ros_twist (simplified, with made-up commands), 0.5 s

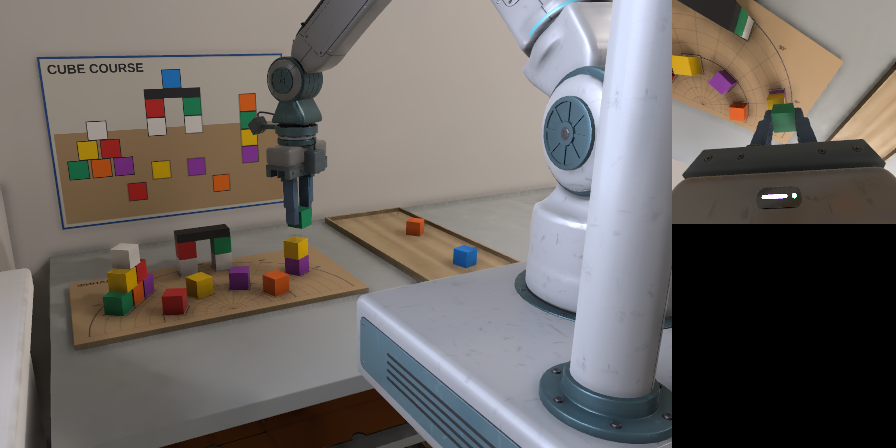R 582 112 110, 1 -1 -100, 54 -84 1, 29. Base. Camera -318 469 382, 87 -41 -29, -43 -90 -1

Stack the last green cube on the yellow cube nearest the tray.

twist: {linear: {x: -0.012, y: 0.017, z: -0.004}, angular: {x: 0.00, y: 0.00, z: 0.05}}
gripper: {position: 0.000}
cmd_vel: {linear: {x: 0.000, y: 0.000}, angular: {z: 0.000}}
